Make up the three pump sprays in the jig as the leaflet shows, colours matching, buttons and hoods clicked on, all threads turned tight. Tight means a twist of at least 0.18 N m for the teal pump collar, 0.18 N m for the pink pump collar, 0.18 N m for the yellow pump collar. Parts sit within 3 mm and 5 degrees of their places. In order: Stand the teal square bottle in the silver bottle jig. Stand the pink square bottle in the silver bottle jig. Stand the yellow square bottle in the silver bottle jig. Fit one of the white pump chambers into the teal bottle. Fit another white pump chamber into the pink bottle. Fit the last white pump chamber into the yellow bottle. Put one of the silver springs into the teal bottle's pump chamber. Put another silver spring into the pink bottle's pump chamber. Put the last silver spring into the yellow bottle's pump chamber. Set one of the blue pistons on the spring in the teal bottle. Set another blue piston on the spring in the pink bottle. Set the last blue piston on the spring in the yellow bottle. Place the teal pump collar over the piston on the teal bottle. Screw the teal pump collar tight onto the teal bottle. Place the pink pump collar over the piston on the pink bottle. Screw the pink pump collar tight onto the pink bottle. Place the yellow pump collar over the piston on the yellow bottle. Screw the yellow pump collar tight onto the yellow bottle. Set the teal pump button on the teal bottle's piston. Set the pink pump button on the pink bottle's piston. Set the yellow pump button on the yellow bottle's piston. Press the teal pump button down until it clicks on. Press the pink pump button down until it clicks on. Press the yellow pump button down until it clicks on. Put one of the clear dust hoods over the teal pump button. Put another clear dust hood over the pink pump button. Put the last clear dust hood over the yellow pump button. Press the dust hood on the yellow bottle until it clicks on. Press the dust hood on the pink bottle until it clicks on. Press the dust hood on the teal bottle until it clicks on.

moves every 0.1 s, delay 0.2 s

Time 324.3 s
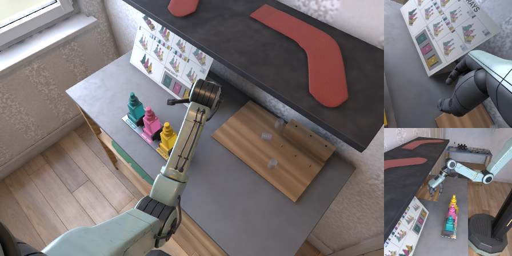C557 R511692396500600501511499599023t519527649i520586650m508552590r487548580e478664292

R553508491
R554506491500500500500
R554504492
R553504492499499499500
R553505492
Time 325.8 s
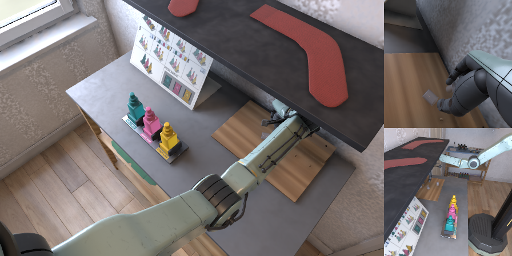C557 R572701385500600500509500600023t519527649i520586650m508552590r487548580e511645297

R488503502497504483500
R488503502497504482500
R489503501497504482500
R490505501497504482500
R490505501497504482500
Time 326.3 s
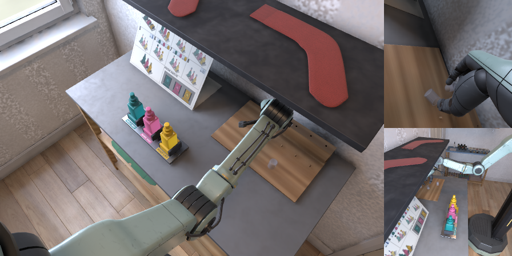C557 R568702386526596495515501599023t519527649i520586650m508552590r487548580e497656294

R490505501497504482500
R490505502496504483500
R491505502496504483500
R492506501497504483500
R492506501498503485500
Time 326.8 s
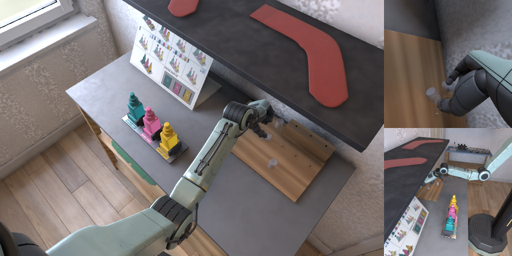C557 R564704386555582486523501597023t519527649i520586650m508552590r487548580e483663291

R493505501498502488500
hold
hold
hold
hold
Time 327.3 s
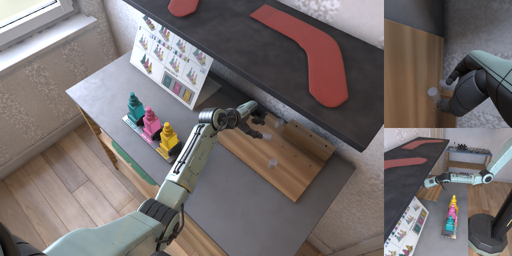C557 R561706386572566480528499596023t519527649i520586650m508552590r487548580e476665291

R505506499500502499500
R510513498500503499500
R511517497500502500500
R510516497500501501500
R507514497
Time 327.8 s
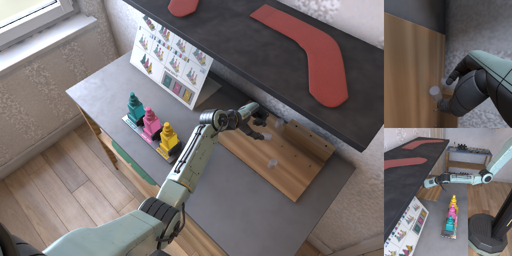C557 R563709386572566478530498595023t519527649i520586650m508552590r487548580e477664292

R505510498
R503505499
R501501500
hold
hold
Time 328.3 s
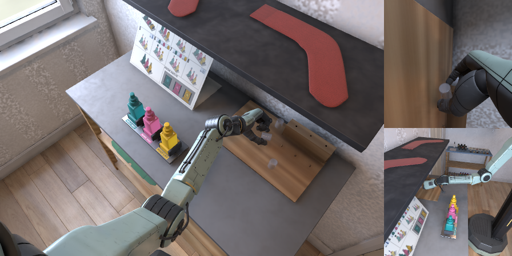C557 R567715385571566477531499595023t519527649i520586650m508552590r487548580e479663293

Rt500505500i500497500
Rt500506500i500496500
Rt500506500i500496500
Rt500505500i500496500
Rt500504500i500496500
Rt500504500i500495500
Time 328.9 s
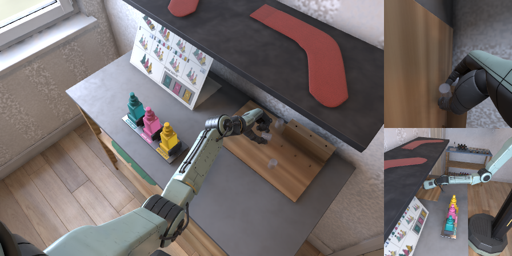C557 R567715384571566477531499595015t520533649i520582650m508552590r487548580e479663292

Rt500504500i501495500
Rt500502499i500497499m500500499
Rt500504498i500496498m500500496r500500497
Rr500500496
R500493500t501507499i501495499m500500496
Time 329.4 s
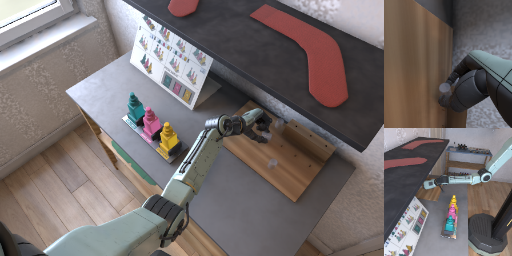C557 R567715384571566477531499595011t519535649i520579650m508552589r487548579e479663292

R500479500m500500496r500500497
R493470501501501501500t501506499m500500496r500500497
R481471503502501503500
R470475505503501507500t500505499i500494499m500501498r500501498
R464480507505502512500
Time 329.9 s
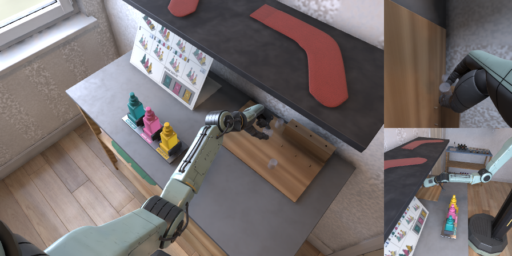C557 R565706385570567478532498595010t520537649i521579650m509552582r487548574e477665291

R461483508507502516500
R459485508508502517500
R458485507508502517500t501505499i501494499m500500499r500501499
R457486507507502517500
R457487508507503517500
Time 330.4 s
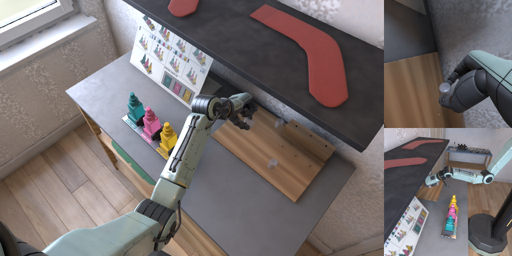C557 R543696389551585486535494593011t519536649i520579650m509553581r487549572e473666290

R456487508508503517500
R457487508508502517500
R457487507508502517500
R457487507508502517500
R457488508507502517500
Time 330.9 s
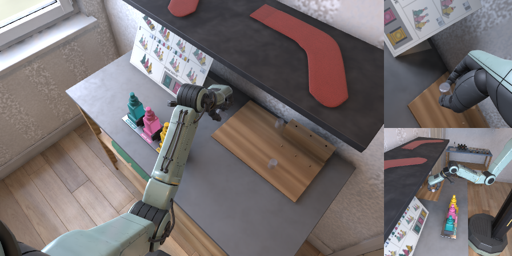C557 R521690393525597497540492591011t520536649i521579650m509553580r487550571e471666290

R457488508507502517500
R457488507508502517500
R457489507508502517500
R457489507508502517500
R458488507508502517500
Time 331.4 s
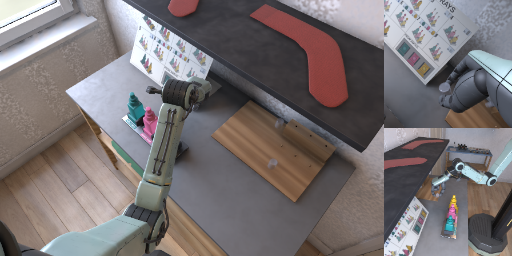C557 R493682398492599513546492588011t520536649i521579650m509553580r487550571e466668288

R457489508508502517500
R457490508508502516500
R457491507508502516500
R457491506508502517500
R457493507508502517500
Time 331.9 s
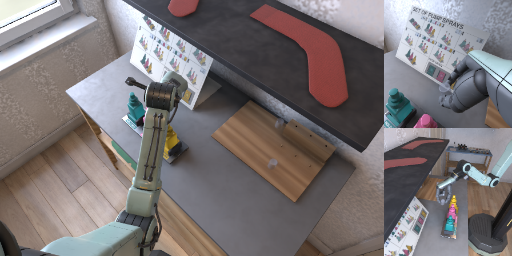C557 R468676403464589528552494585011t520536649i521579650m509553580r487550571e462670284

R460497507506501513500
R464502506503500507500
R474503505
R489501502
hold
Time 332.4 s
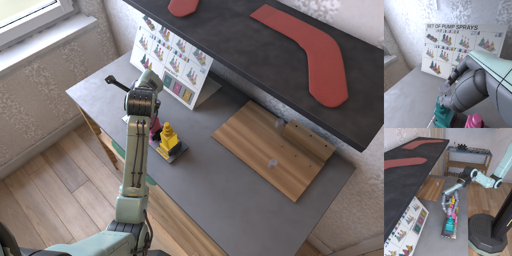C557 R445674407446575538555498584011t520536649i521579650m509553580r487550571e457671281

hold
hold
hold
R501501499501500503500
R503503499501500505500
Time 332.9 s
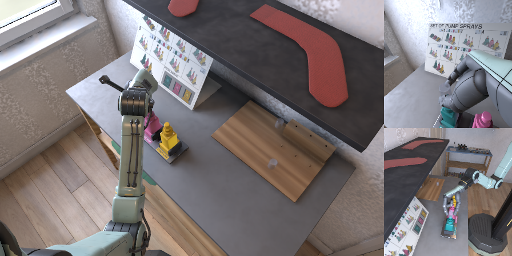C557 R444674408446575538555498584011t520536649i521579650m509553580r487550571e457671281

R503507499
R501510499
R499512500
R499511500
R500508500
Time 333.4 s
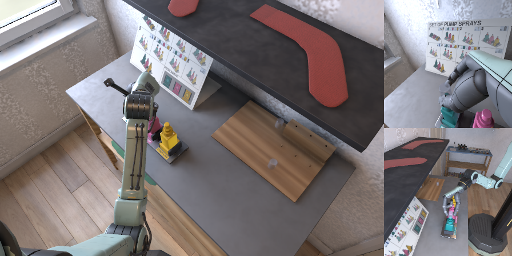C557 R445677407443572538555499584011t520536649i521579650m509553580r487550571e458672279

R500505499500501500500
R500503499500503500500
R499502499500506500500
R499501499500508500500
R499501499500510500500
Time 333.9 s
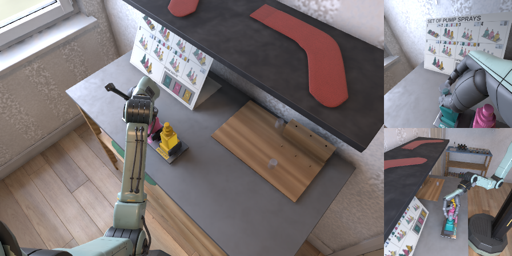C557 R445680407444573540558499582011t520536649i521579650m509553580r487550571e457673277

R499501499500512500500
R499501498500513500500
R498500498500514499500
R497500498500516499500
R497501499500517500500
